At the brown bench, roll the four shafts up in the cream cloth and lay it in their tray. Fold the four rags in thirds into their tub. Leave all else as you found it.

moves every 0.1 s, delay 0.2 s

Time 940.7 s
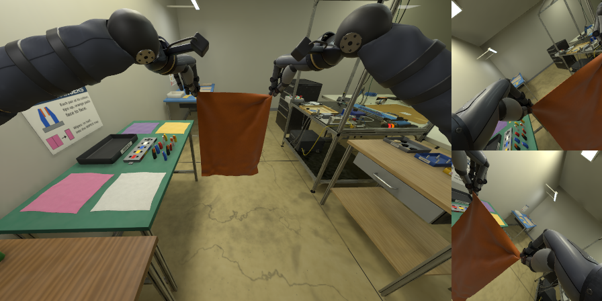C532 R537523372488589545458455579000t514545624i522553626m504549625r488547622l472549609e609533290 L476523372514587548486549414000t513456625i522451625m504452625r488453622l472451609e399520290 E500532

B517500500
B509500500
B503500502
B500500508
B501500515
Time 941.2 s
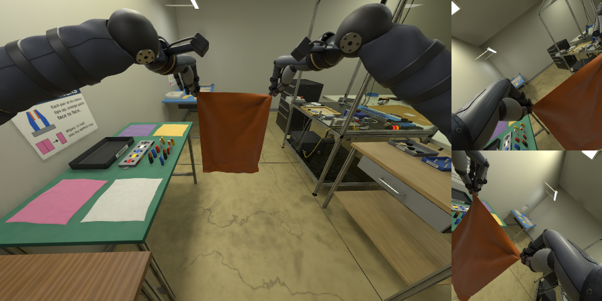C532 R537523372488589545458455579000t514545624i522553626m504549625r488547622l472549609e609533290 L476523372514587548486549414000t513456625i522451625m504452625r488453622l472451609e398520291 E500532

B502500523
R498501502 B502500530
R498500501499499500500 L498501501 B503500537
B504500543
R499499499500500500500 B505500549
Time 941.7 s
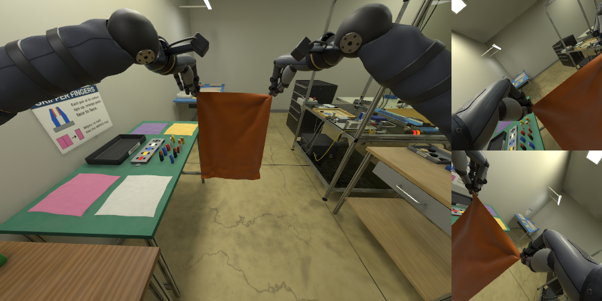C532 R537523372488589544458455579000t514545624i522553626m504549625r488547622l472549609e608533290 L476523372514587548486549414000t513456625i522451625m504452625r488453622l472451609e398520291 E500532

B505500554
L498500500 B505500560
R499500500 B506500565
B506500570
B507500574
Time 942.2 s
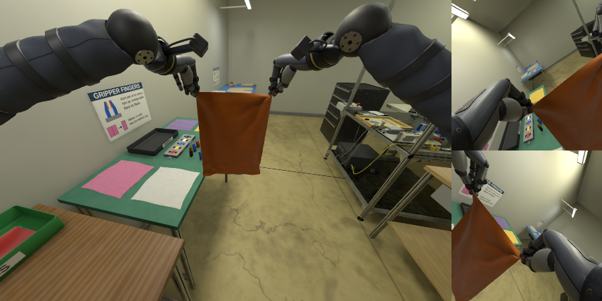C532 R537523372488589544458455579000t514545624i522553626m504549625r488547622l472549609e608533291 L476523372514587548486549414000t514456625i522451625m504452625r488453622l472451609e398520291 E500532

R499500500 B507500577
B507500580
B507500583
B508500585
B508500586
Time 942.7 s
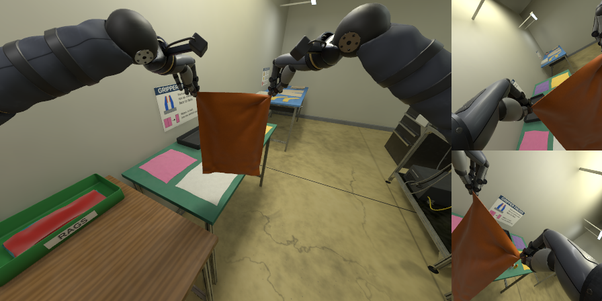C532 R537523372488589544458455579000t514544624i522552626m504549625r488547622l472549609e608533291 L476523372514587548486549414000t514456625i522450625m504452625r488453622l472451609e398520291 E500532

B508500586
L499500499 B508500586
B508500586
B508500585
B508500583
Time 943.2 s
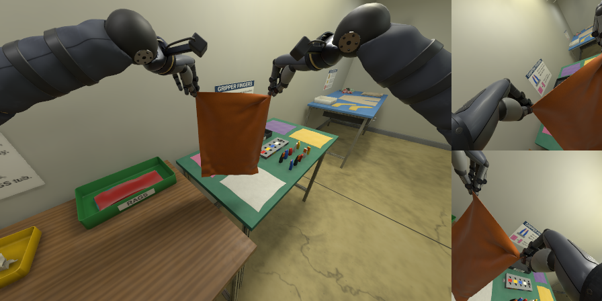C532 R537523372488589544458455579000t514544624i522552626m504549625r488547622l472549609e608533291 L476523372514587548486549414000t514456625i522450625m504452625r488453622l472451609e398520290 E500532

L500499500 B507500580
B507500577
B507500573
B507500569
B506500564
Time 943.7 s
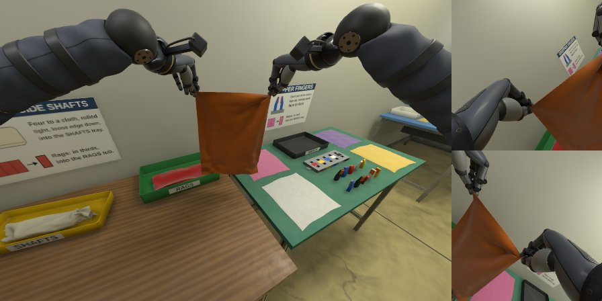C532 R537523372488589544458455579000t514544624i522552626m504549625r488547622l472549609e608533291 L476523372514587548486550414000t514457625i522450626m504453625r488453622l472451609e398520291 E500532

B505500558
R501499499 L501500499 B505500552
B505500546
B504500540
R502500500 L501500500 B503500533
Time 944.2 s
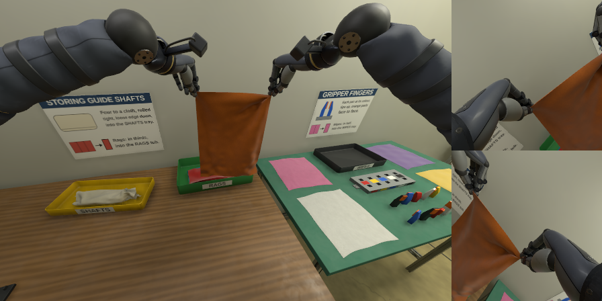C532 R537523372488589544458455579000t514544624i522552626m504549625r488547622l472549609e608533291 L476523372514587548486550414000t514457625i522450626m504453625r488453622l472451609e398520291 E500532

Re502499498 B503500525
L501499499 B502500518
R502500499 L502499500 B501500511
hold
hold
